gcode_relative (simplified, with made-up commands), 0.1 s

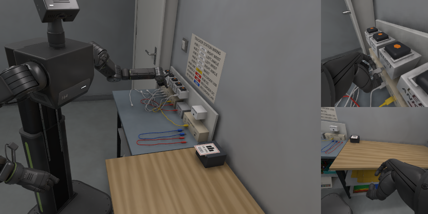R 270 -316 181, -13 51 -85, 97 26 0, 14, tips 14 20 90, 14 58 91, 6 36 62, -8 34 55, -18 33 50. L 263 776 112, 43 30 -85, 64 -77 5, 2, tips 15 -28 90, 18 -48 92, 5 -38 53, -8 -37 46, -19 -36 43. Base. Camera 802 -715 843, -31 81 -49, 91 41 10

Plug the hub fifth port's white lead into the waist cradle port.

T2 G91 G1 X0.0 Y0.0 Z0.0 A0.0 B0.0 C0.0 S0.0
